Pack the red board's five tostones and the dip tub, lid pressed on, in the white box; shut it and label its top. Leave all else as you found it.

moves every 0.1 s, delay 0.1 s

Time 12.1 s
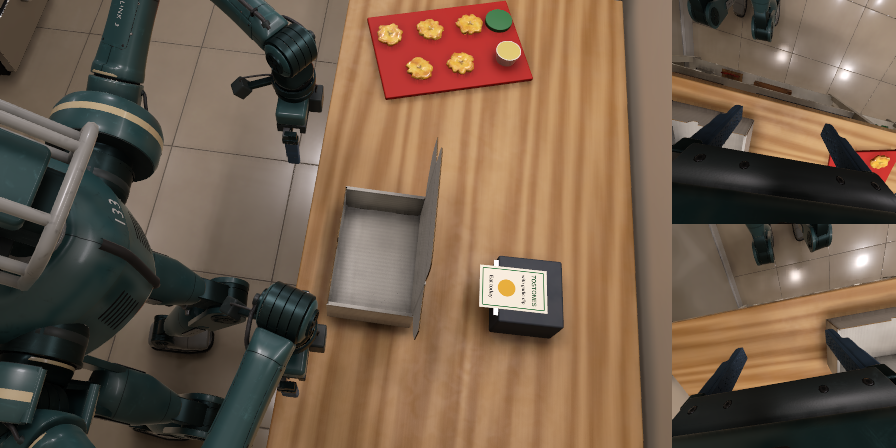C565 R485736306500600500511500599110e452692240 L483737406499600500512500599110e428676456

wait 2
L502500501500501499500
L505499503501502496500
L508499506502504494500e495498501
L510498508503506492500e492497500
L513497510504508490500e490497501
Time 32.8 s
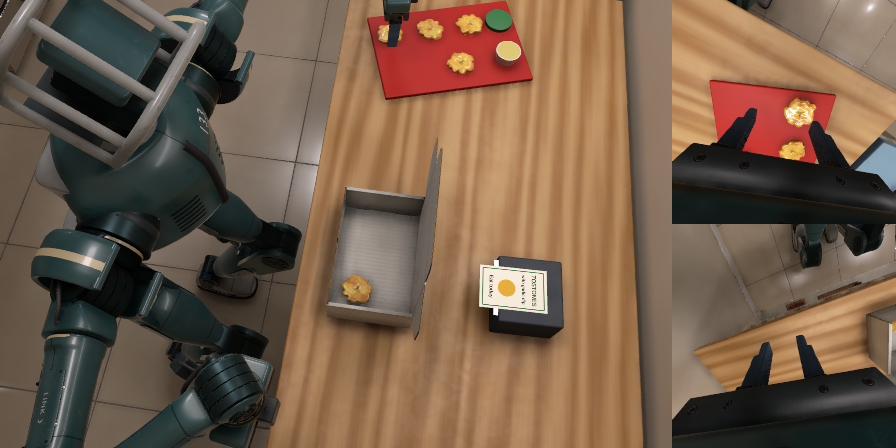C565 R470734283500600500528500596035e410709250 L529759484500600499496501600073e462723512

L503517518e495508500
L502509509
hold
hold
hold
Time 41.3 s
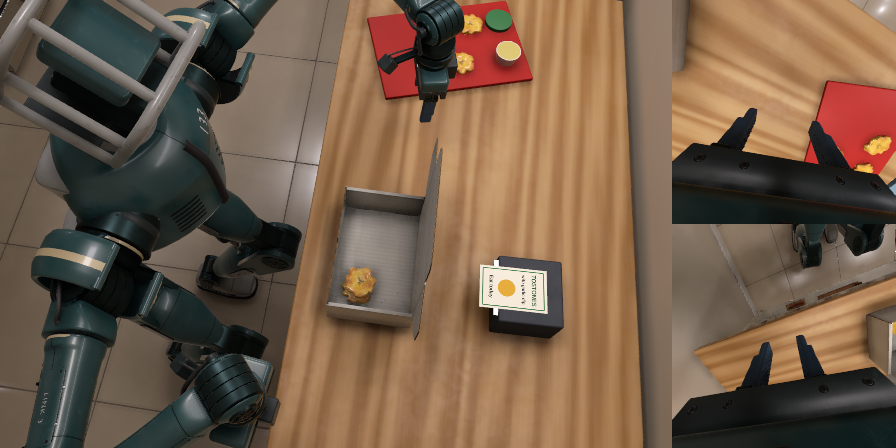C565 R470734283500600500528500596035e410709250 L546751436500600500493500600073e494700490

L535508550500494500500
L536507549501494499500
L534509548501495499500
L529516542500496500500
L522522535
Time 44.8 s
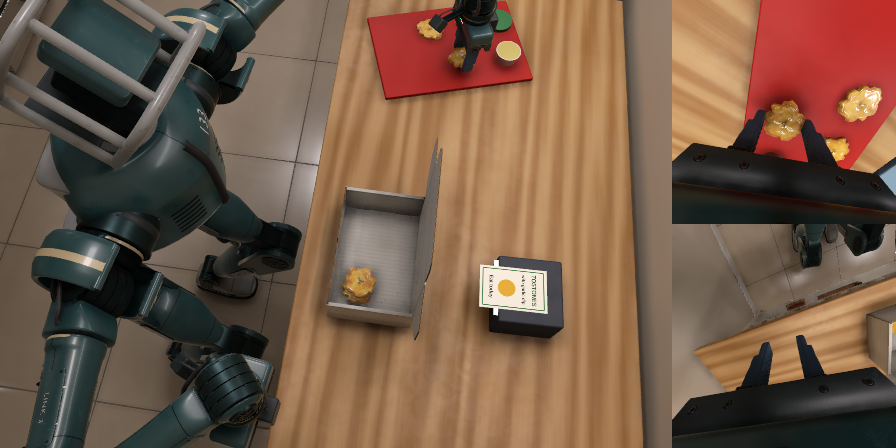C565 R470734283500600500528500596035e410709250 L567760468500600500482500598052e496706491

L482468477500504500500
L471480464500505500500e491491506
L465489456500506500500
L463494453500506501500
L462496451499507501500
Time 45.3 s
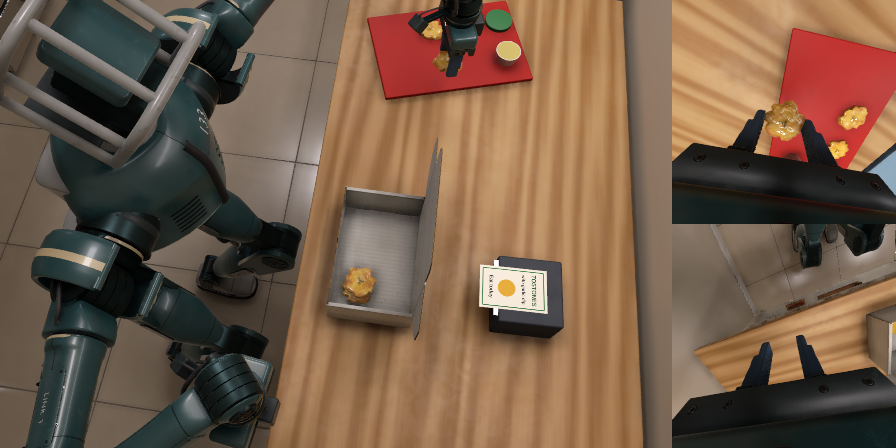C565 R470734283500600500528500596035e410709250 L552750449500600501491499600052e492702493

L461496451499507500500
L461495451499506500500e504489492
L462495451499506501500e507484487
L462496450500507501500
L463496449500507500500
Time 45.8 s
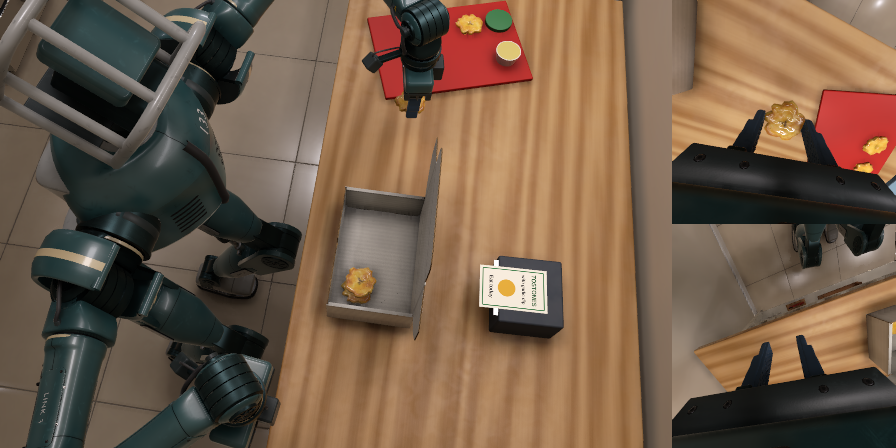C565 R470734283500600500528500596035e410709250 L532747423500600500504499600052e495696488

L467497447499506501500
L472497444499505501500e519481463
L478498442499504501500e520480455
L483498440499503500500e519483449
L488498439499503500500e518487445
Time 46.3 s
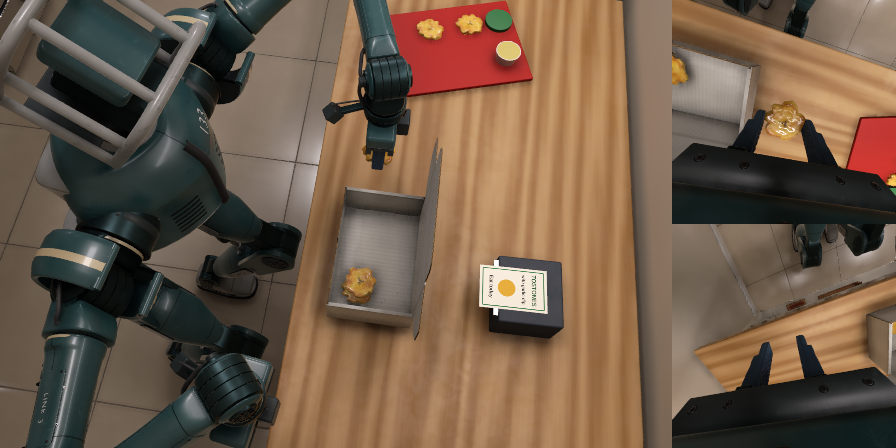C565 R470734283500600500528500596035e410709250 L518746394500600501512499599052e505686467

L491501440499503501500e515491443
L494512448
L495526460499501500500
L498537478
L500542492
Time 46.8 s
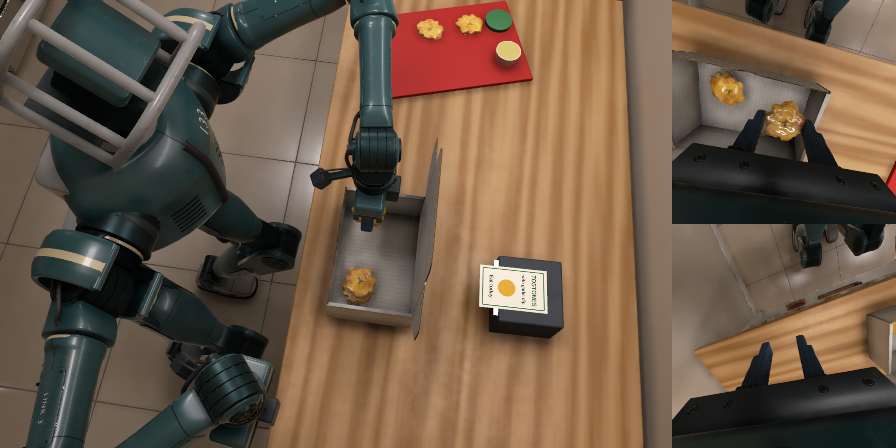C565 R470734283500600500528500596035e410709250 L514755370500600500515500599052e512687444

L500539499
L500533501e505511496
L500523500
L500516500500501500500
L500508500
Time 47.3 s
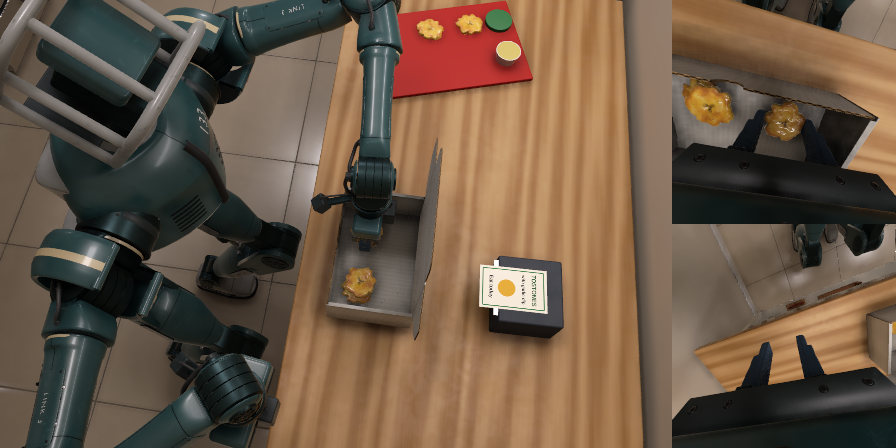C565 R470734283500600500528500596035e410709250 L514770370500600500516500599052e515694441

hold
L500500500
hold
L500500500500500500521
hold
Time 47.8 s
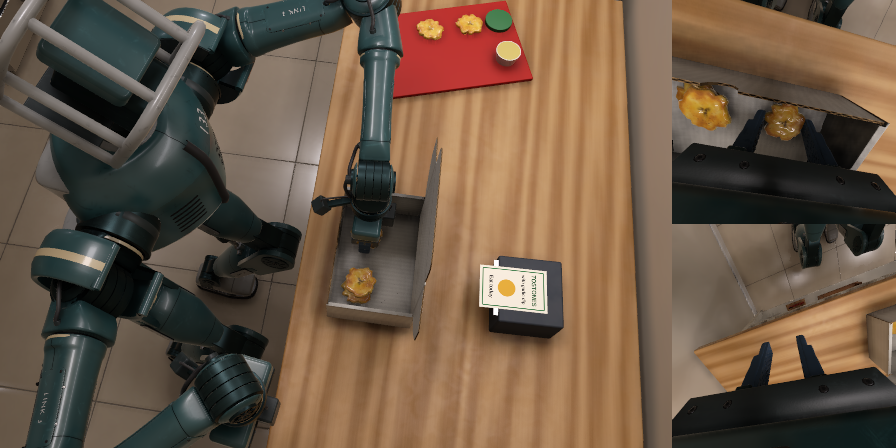C565 R470734283500600500528500596035e410709250 L514771370500600500516500599057e515694441

hold
hold
L500498500
L500488500
L500475501
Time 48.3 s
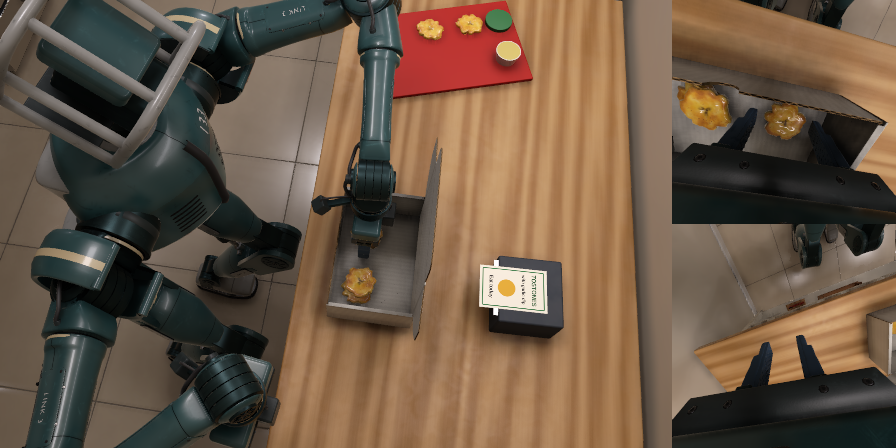C565 R470734283500600500528500596035e410709250 L514769370500600500516500599073e515693442

L501461500
L501453502500499500500
L503453513500498500500e488480517
L507460527500497500500e487484528
L511477543500495500500e488495542
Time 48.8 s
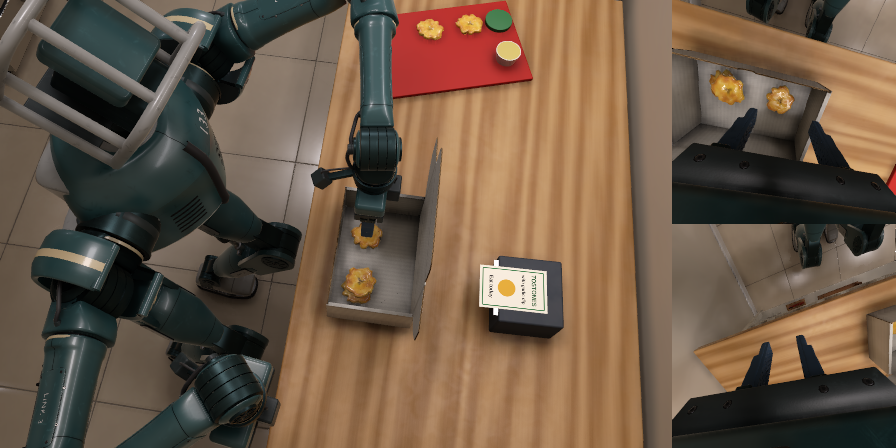C565 R470734283500600500528500596035e410709250 L516747375500600500514500599073e509684450

L514494555500494500500e488506552
L516504561501493500500e486512555
L517505562501493500500e483515553
L518505561501493500500e480517550
L519506561501493500500e478520545
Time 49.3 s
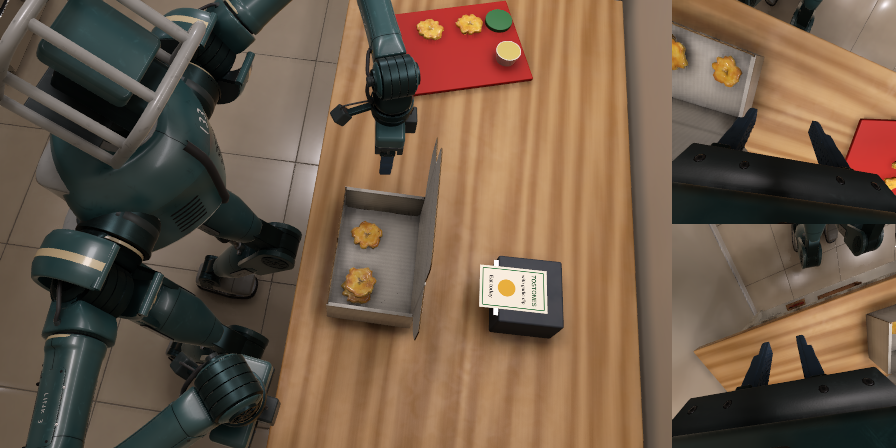C565 R470734283500600500528500596035e410709250 L524747407500600500501500600073e501690478

L520506560501493500500e476520541
L520507560501493500500e476521536
L521507560501493500500e476521532
L521507560500493500500e477521527
L521506560500493500500e479520522
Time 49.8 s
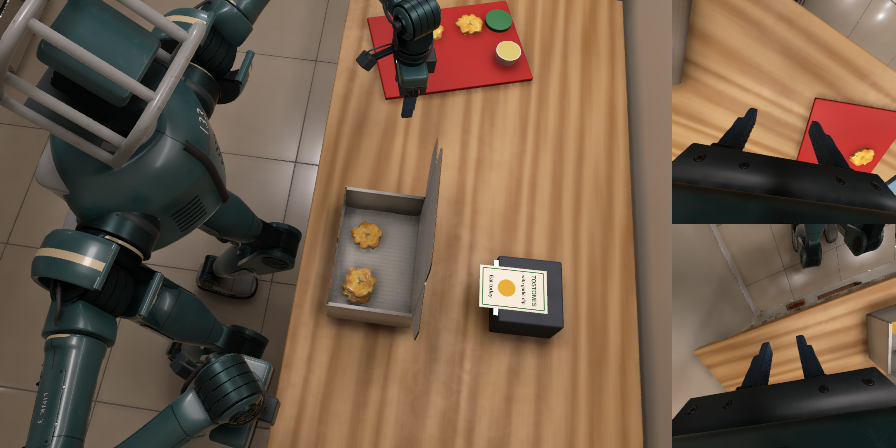C565 R470734283500600500528500596035e410709250 L535750439500600499489501599073e488702497

L521506561501494500500e482518517
L521506560501494500500e483514514
L521506560501493500500
L521507560501493500500
L521509558501493500500
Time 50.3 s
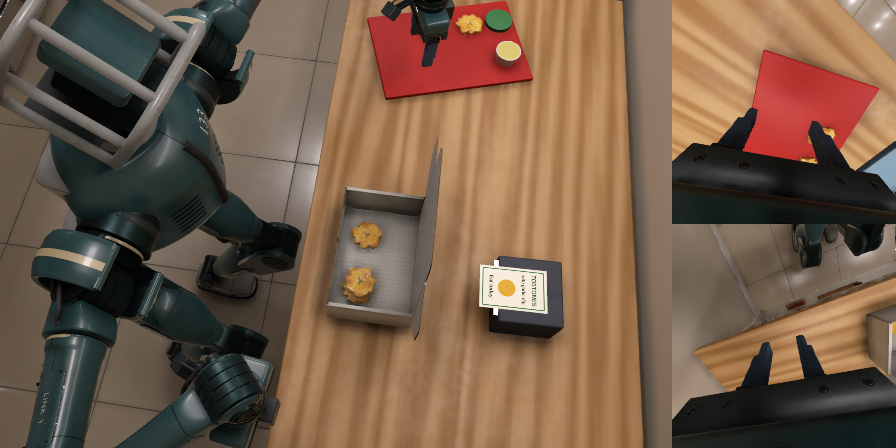C565 R470734283500600500528500596035e410709250 L546754471499600499477501597073e479710504

L518515551501495499500
L515521542501497499500
L511521529
L507517517
L503509508
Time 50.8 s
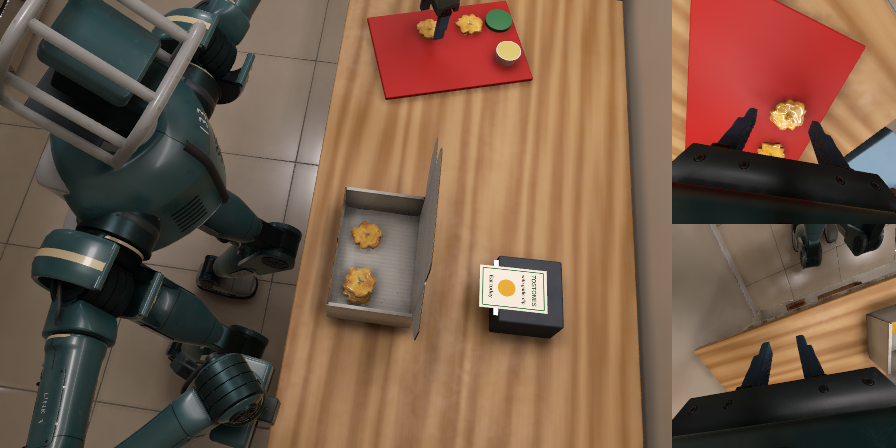C565 R470734283500600500528500596035e410709250 L552763490500600499472500596073e479713505

hold
hold
hold
hold
L500506500500500500497
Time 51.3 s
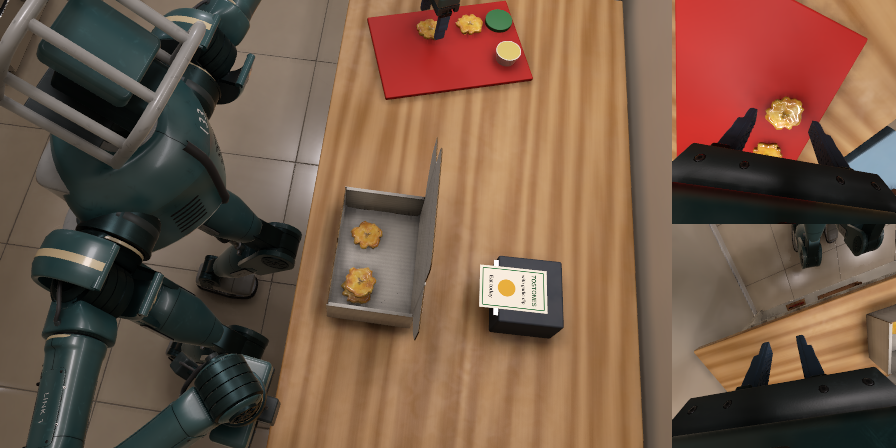C565 R470734283500600500528500596035e410709250 L553764491500600500472500596073e479713505

L500512500500500500496
L499515501
L499512501500500500497
L500507500
L500502500500500500497
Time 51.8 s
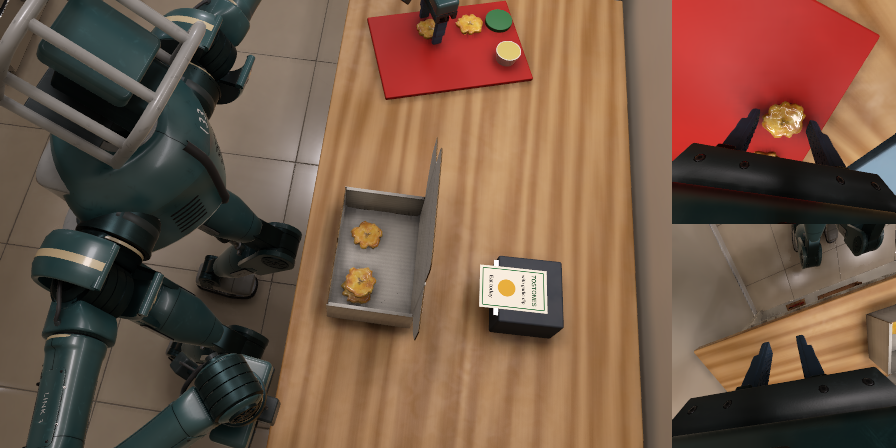C565 R470734283500600500528500596035e410709250 L552770491500600500472500596066e479714505

hold
L500499500500500500497
hold
L500500500500500500497
hold
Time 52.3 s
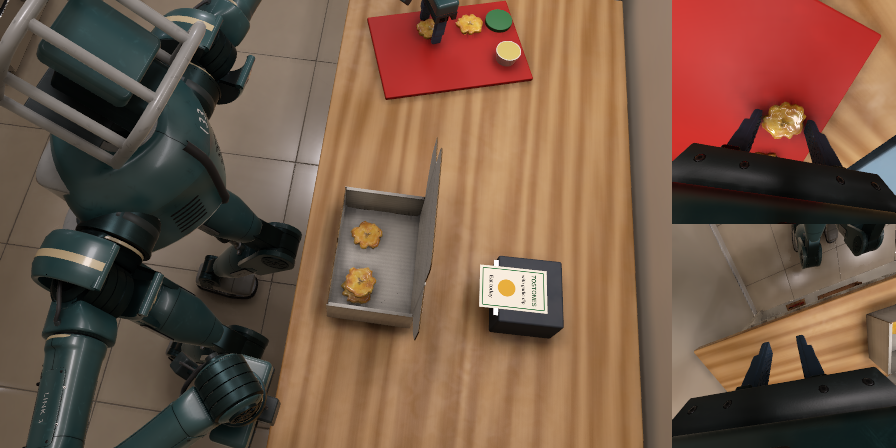C565 R470734283500600500528500596035e410709250 L552769491500600500472500596057e479714505

L500500500500500500497
hold
hold
hold
hold
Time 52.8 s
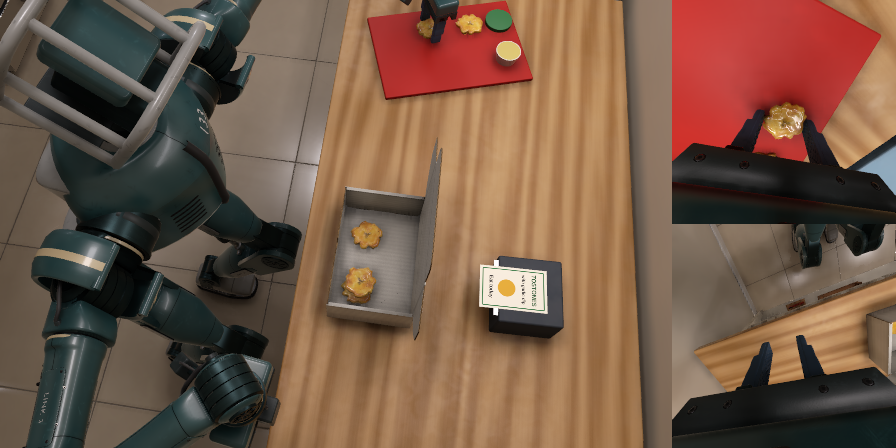C565 R470734283500600500528500596035e410709250 L552769491500600500472500596054e479714505

hold
hold
hold
L500498500
L500488500
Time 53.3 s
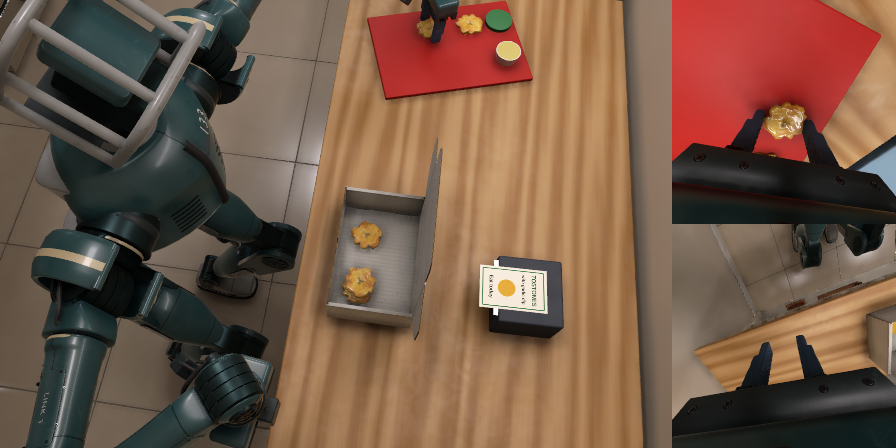C565 R470734283500600500528500596035e410709250 L552769491500600500472500596054e479714505

L500475499
L498463494500501500500e502490498
L495459485500502500500e501488498
L490469467500504500500
L484483450500506500500
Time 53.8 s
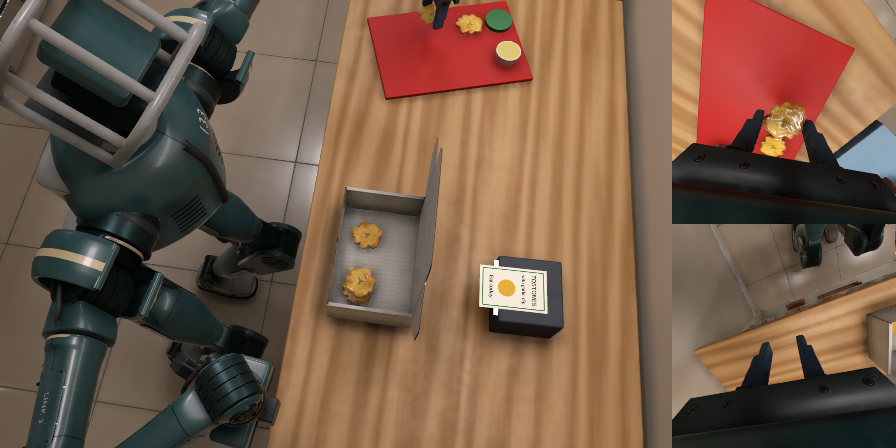C565 R470734283500600500528500596035e410709250 L550752484500600500475500597054e479710505

L481492441500507500500
L480495438500507500500
L479497437500507501500e511486491
L479497437499507501500
L480496438499507500500
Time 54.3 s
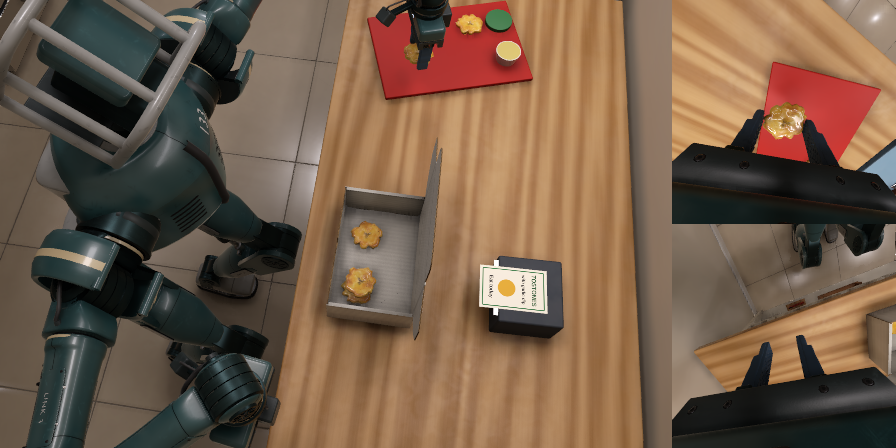C565 R470734283500600500528500596035e410709250 L539749452500600501488499599054e484705501

L480497437499507500500
L479497437499508501500
L479496437499508501500e524476469
L480496436499507500500
L480497436499506500500
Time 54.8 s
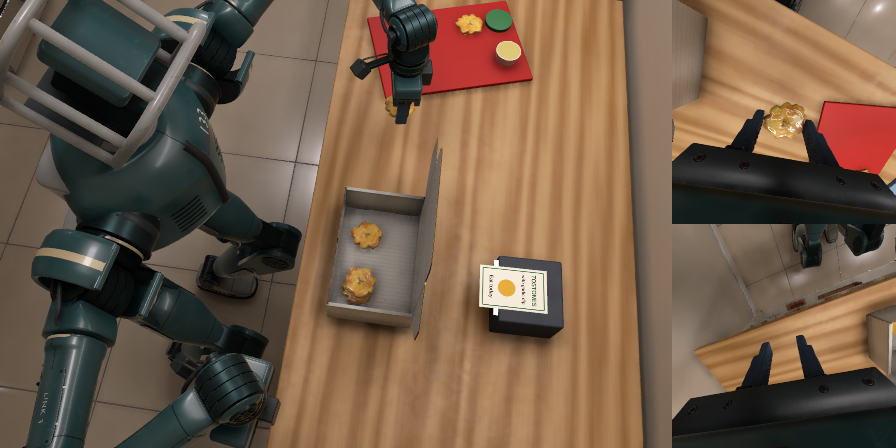C565 R470734283500600500528500596035e410709250 L528747419500600501501499600054e496694486

L481498436499506500500
L482498436499506500500e522481450
L483498435499505500500e519482445
L483499436499504501500e516486443
L484504438499503501500e514492443
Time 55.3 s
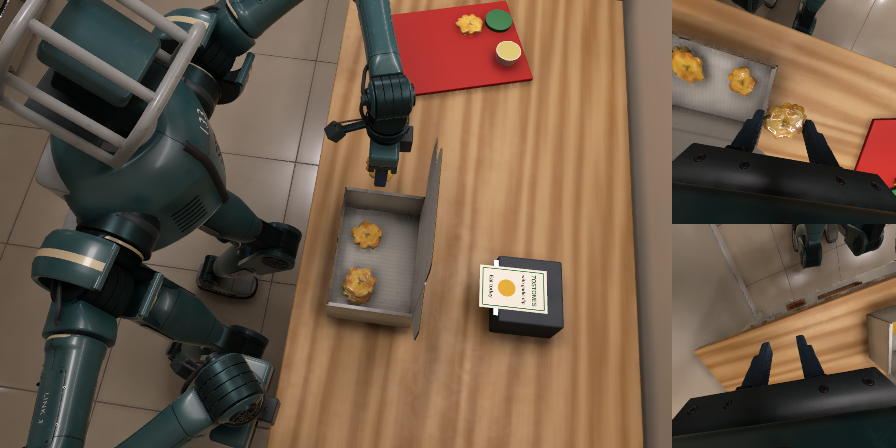C565 R470734283500600500528500596035e410709250 L518746385500600501511499599054e507685458

L487511444499503500500e511498447
L491526462e509507463
L496539482499501500500e509515481
L499542495e509518491
L500537498e508517495
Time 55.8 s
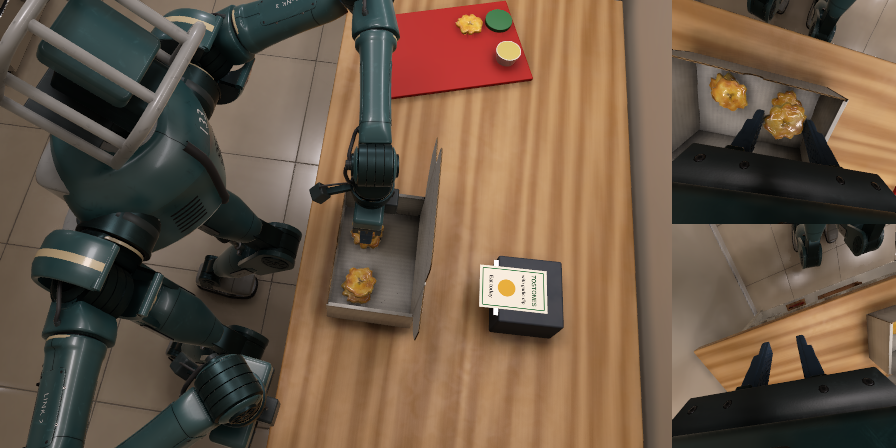C565 R470734283500600500528500596035e410709250 L514760368500600501514499599054e513689441

L501528499e505512497
L501518500
L500508501
L500503500
hold
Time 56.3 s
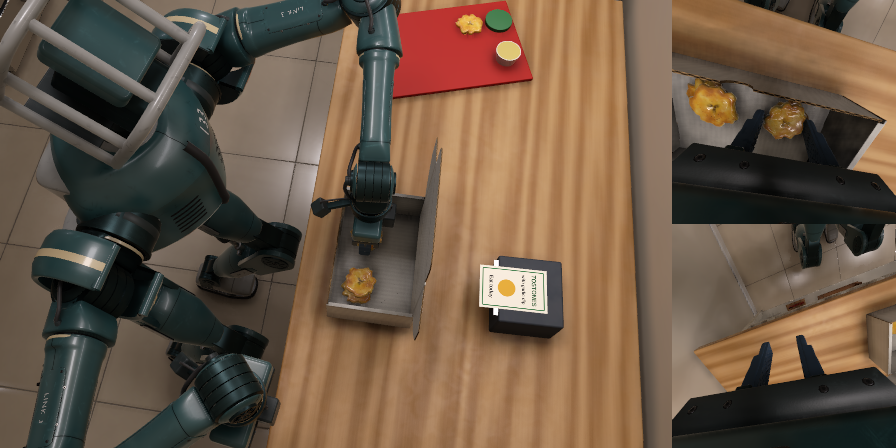C565 R470734283500600500528500596035e410709250 L514769368500600500514500599054e514693440

hold
L500500500500500500519
hold
hold
hold
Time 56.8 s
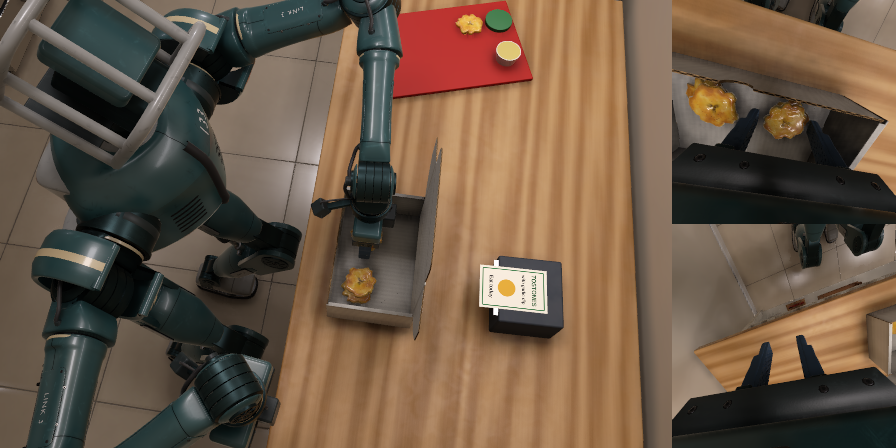C565 R470734283500600500528500596035e410709250 L514769368500600500514500599073e514693440

L500497500
L500487500
L500475500
L500462500
L501454503
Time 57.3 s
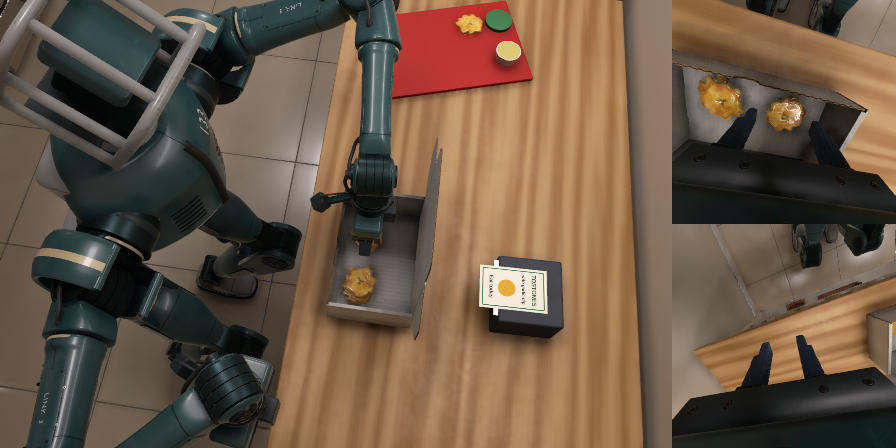C565 R470734283500600500528500596035e410709250 L514759368500600500514500599073e513689441

L504456516500498500500e489481520
L508465532500495500500e488485533
L512482548500493499500e488495546
L515497557500491499500e488505553
L518504560501490499500e486511554
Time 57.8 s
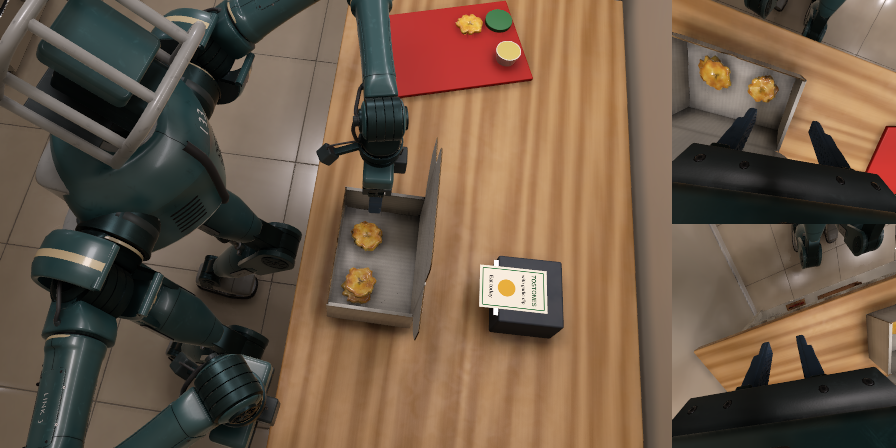C565 R470734283500600500528500596035e410709250 L519745387501600500504500600073e506684461

L520505560501491499500e483514550
L522505559501492499500e482517546
L525505558501491499500e481518541
L529505557501491499500e482518535
L531506555501492499500e483517529
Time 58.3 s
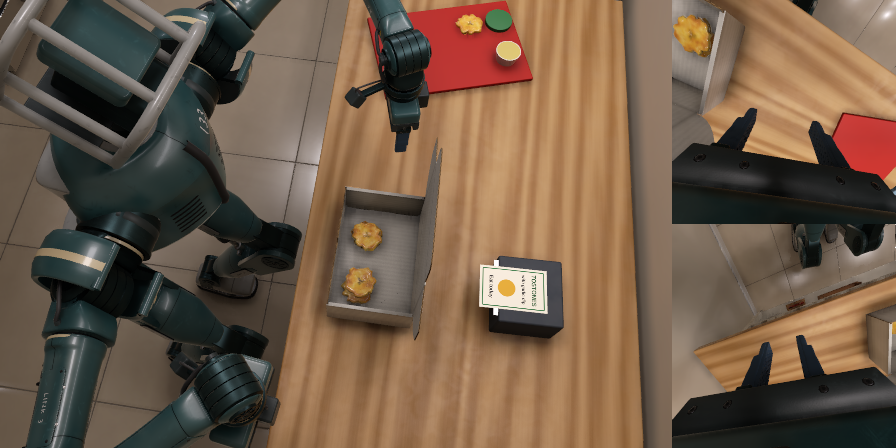C565 R470734283500600500528500596035e410709250 L532748418503600500488500599073e496693485

L531506555501492499500
L532505555501492499500
L532505555501492499500
L532506554501492499500
L531506554501492499500e493507508
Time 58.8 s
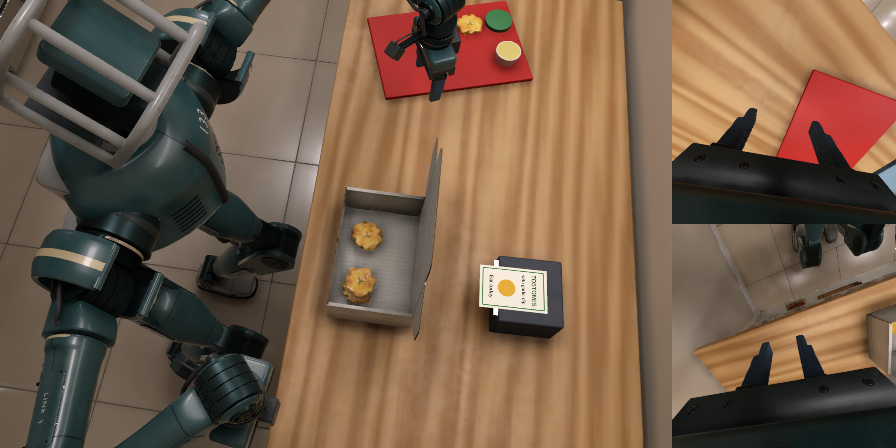C565 R470734283500600500528500596035e410709250 L548751448504600501473500596073e489702496

L531506555501492499500e495504505
L532505554500492498500e499504502
L532506554501492498500e504503498
L532505554501492499500
L531507552501492499500
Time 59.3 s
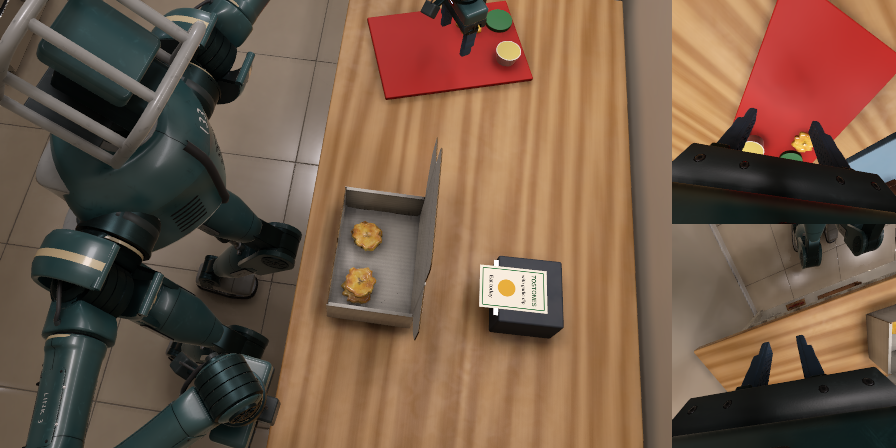C565 R470734283500600500528500596035e410709250 L565754477505600502459500591073e490704496

L527514545501494498500
L522521537
L516521526500499499500
L510517515
L505509506
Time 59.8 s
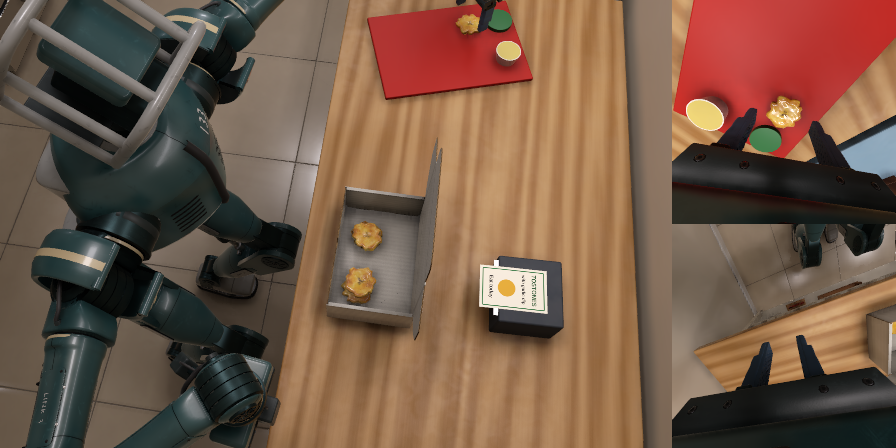C565 R470734283500600500528500596035e410709250 L575763495506600502454501589073e496708491

hold
hold
hold
hold
L500506499500500500497
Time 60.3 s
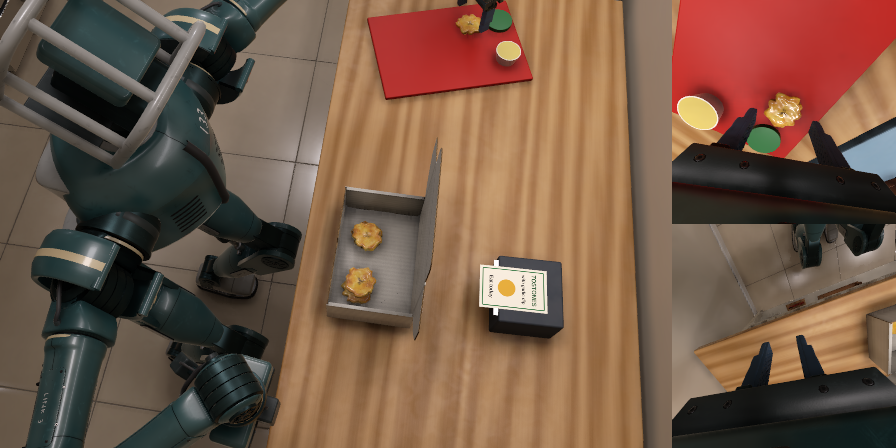C565 R470734283500600500528500596035e410709250 L575763496506600503454501589073e497708491

L500512498501500500496
L500514498
L500512498500500500497
L499508499
L500502500500500500497
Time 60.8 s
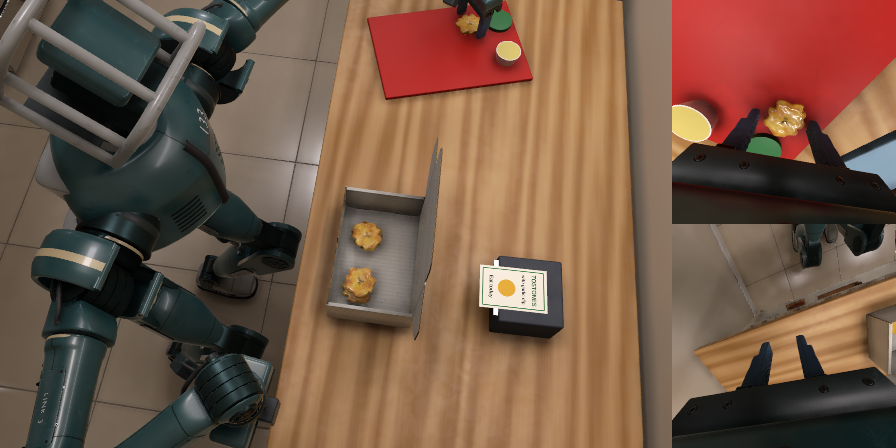C565 R470734283500600500528500596035e410709250 L575769495506600503454500589066e497710491

L500500500
L500500499500500500497
L500500500
L500500500500500500497
hold
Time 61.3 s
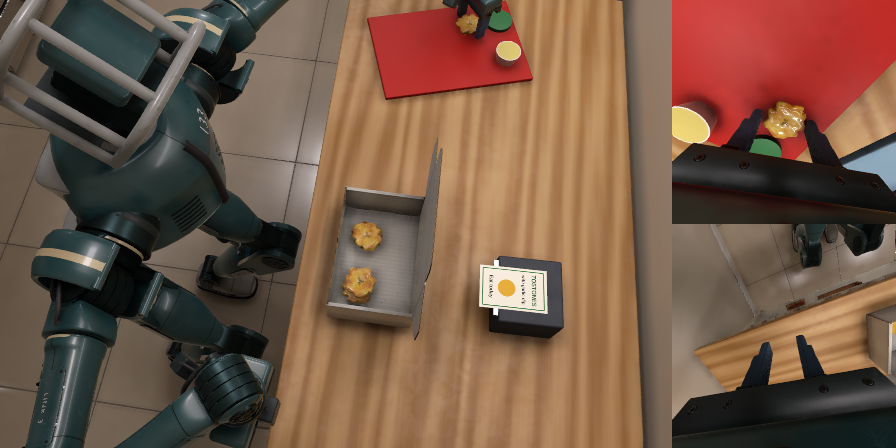C565 R470734283500600500528500596035e410709250 L575769495506600503454500589057e497710491

L500500500500500500497
hold
L500500500500500500497
hold
hold
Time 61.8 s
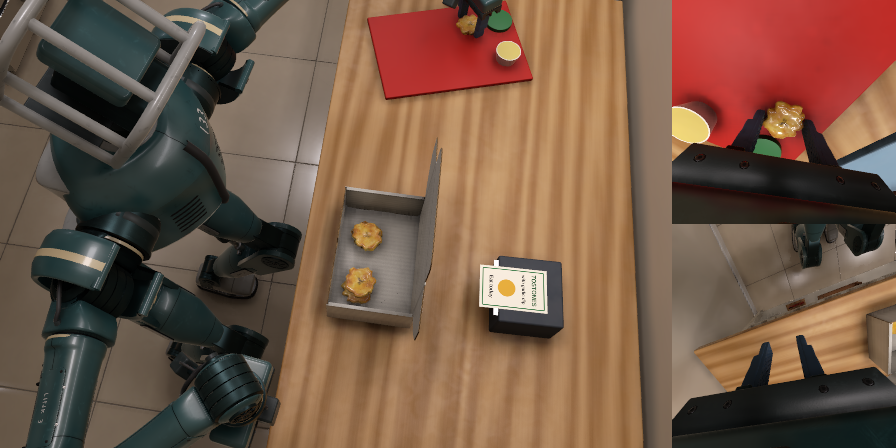C565 R470734283500600500528500596035e410709250 L575769495506600503454500589053e497710491

hold
L500497500
L500487500
L500475499
L498464495
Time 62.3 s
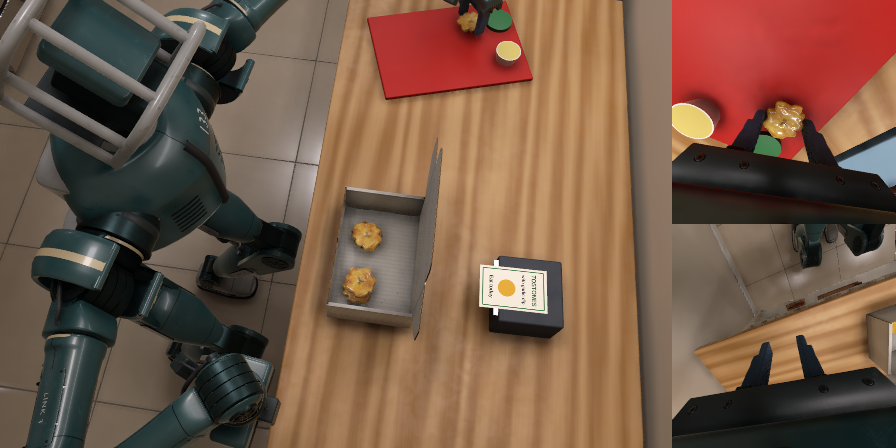C565 R470734283500600500528500596035e410709250 L575764495506600503454500589053e496708491

L494460488500502500500e494483501
L484470472500505500500e487486509
L475483457500507500500e482494515
L470492448500509500500e484498514
L469495445500509500500
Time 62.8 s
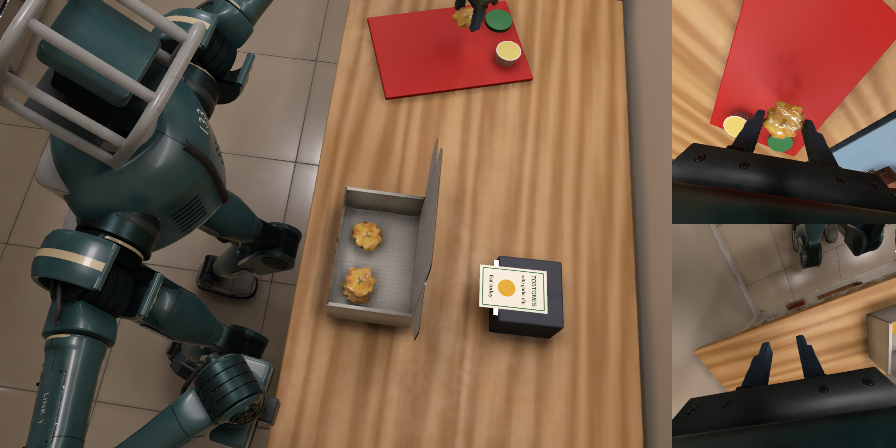C565 R470734283500600500528500596035e410709250 L565751478507600503463500593053e489703496

L469497444500509501500
L469497444499509501500
L469497444499510501500
L469497444499510501500e504491494
L468498443499510501500e507487490
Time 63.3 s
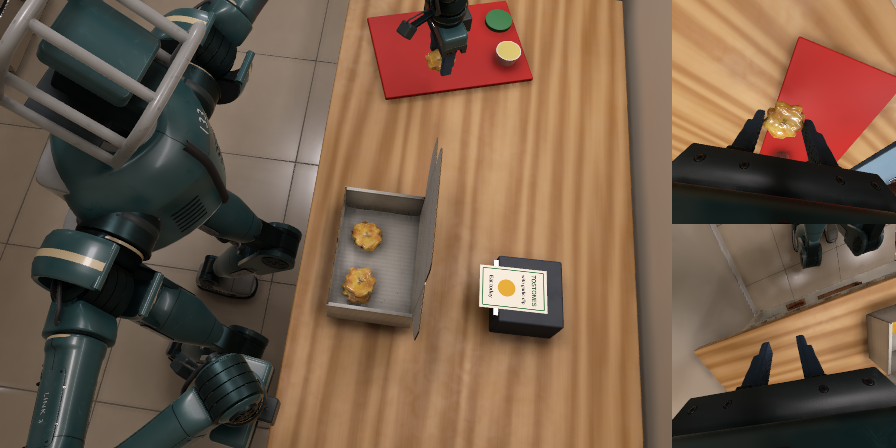C565 R470734283500600500528500596035e410709250 L549749448507600502479499598053e489701496

L468497443499509500500
L469497444500509500500
L469497443500510501500
L469498442499510501500e518482473
L470498443499509500500e518480468
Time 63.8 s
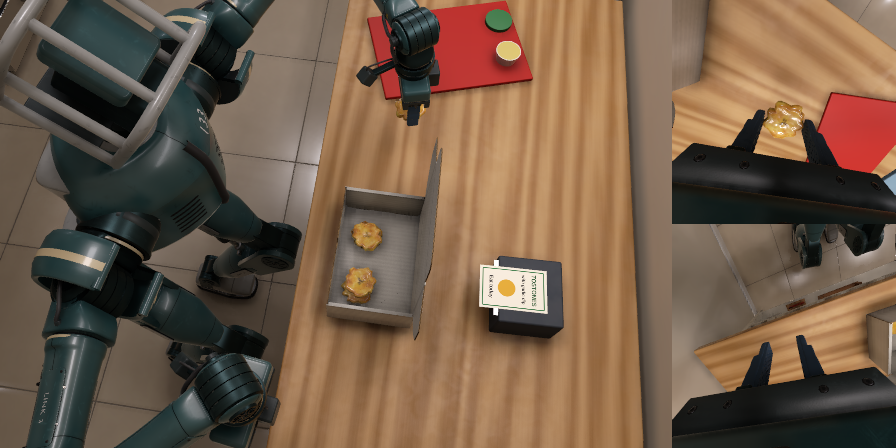C565 R470734283500600500528500596035e410709250 L532747418507600501497499600053e496693485

L473497442499508500500e519480462
L475498440499507501500e519481455
L478498439499507501500
L480499438499506500500
L483501439499505500500
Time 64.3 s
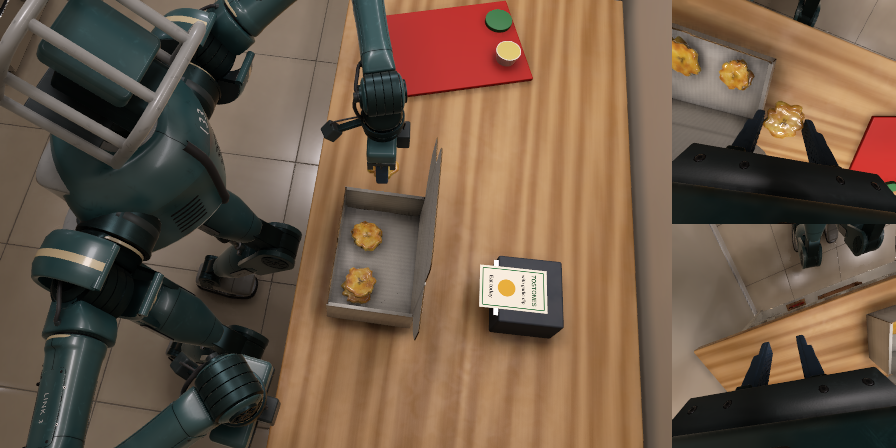C565 R470734283500600500528500596035e410709250 L519746387507600500510499600053e506684460

L485507443499505500500e510494446
L489522459e509502459
L494536478e509511475
L499539492499501501500e509516488
L500535498
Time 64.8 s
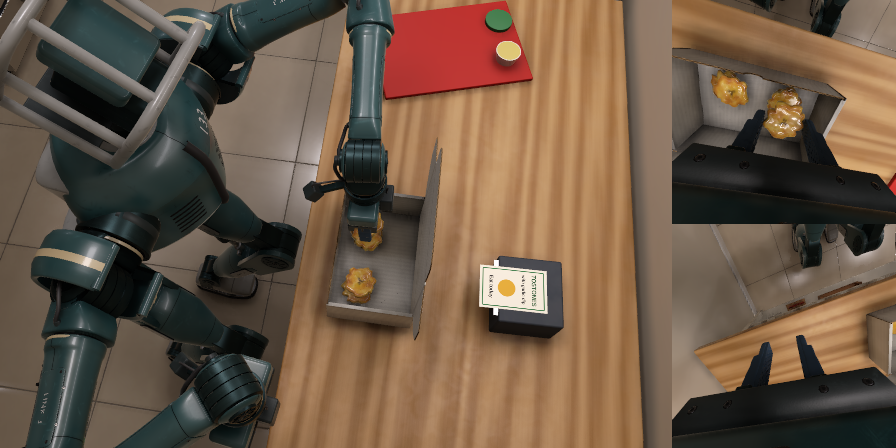C565 R470734283500600500528500596035e410709250 L514759368507600499515500599053e511686441

L500525500
L500517500
L500508500
L500503500
hold
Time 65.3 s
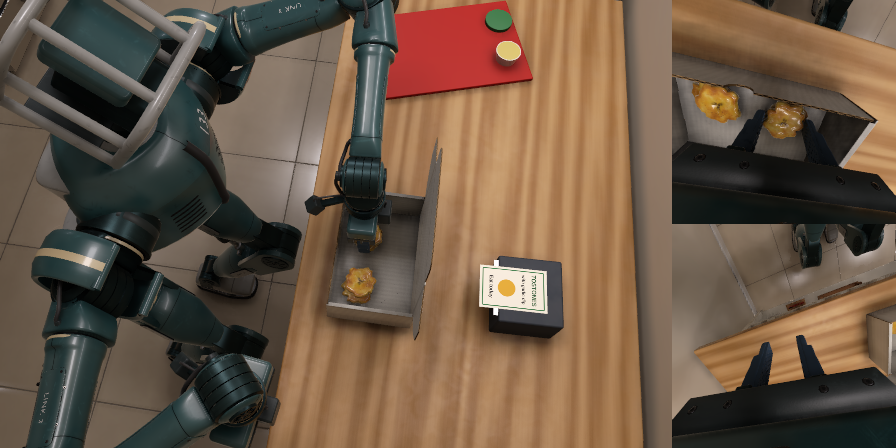C565 R470734283500600500528500596035e410709250 L514767368507600499515500599053e513690440

hold
L500500500500500500524
hold
hold
hold
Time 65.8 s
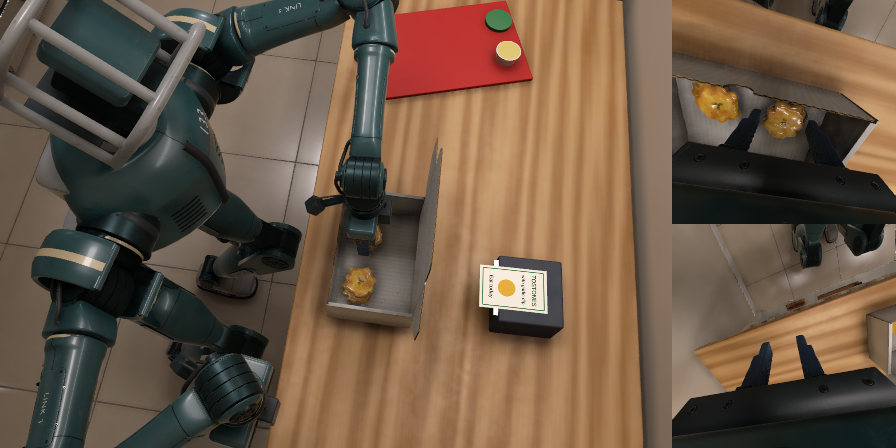C565 R470734283500600500528500596035e410709250 L514767368507600499515500599072e513690440

hold
hold
L500497500
L500487500
L501474501
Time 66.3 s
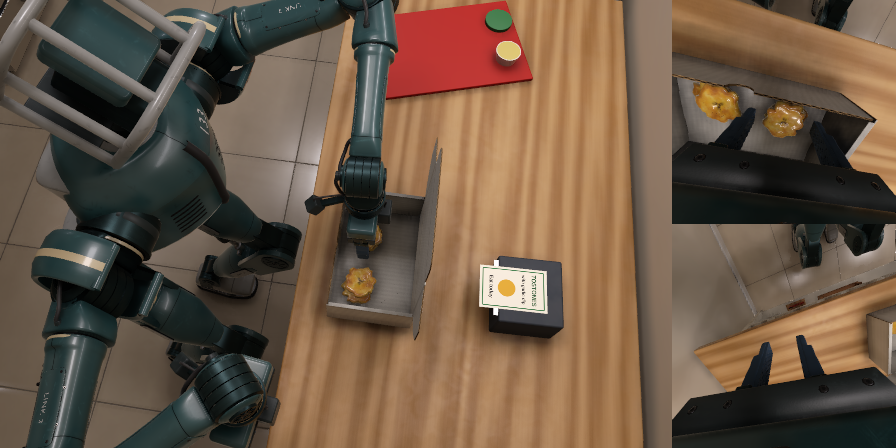C565 R470734283500600500528500596035e410709250 L514765368507600499515500599077e513689441

L501460502
L502453506500499499500e488479510
L506461523501496498500e487481525
L511476544501493497500e487490542
L515491557501492496500e487500553
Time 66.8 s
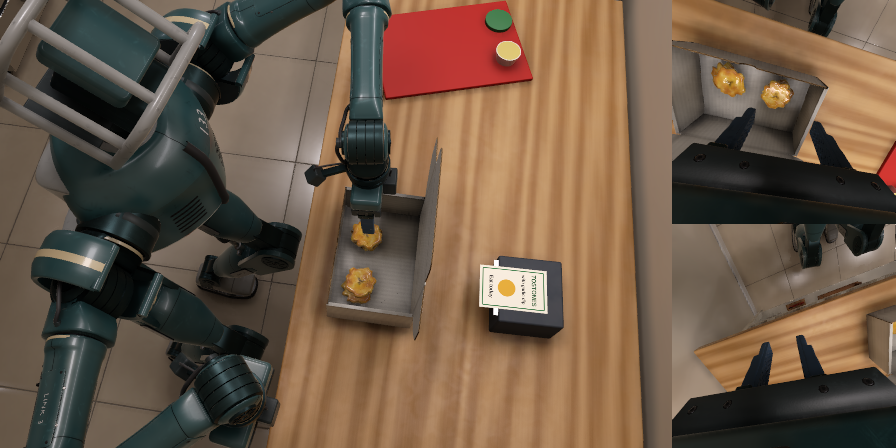C565 R470734283500600500528500596035e410709250 L517745378510600500510499600077e507681453

L518500562501491495500e485507556
L522503562501491495500e483513554
L525504560501491495500e481516550
L530505558502492496500e482519543
L534504556502492496500e482520538
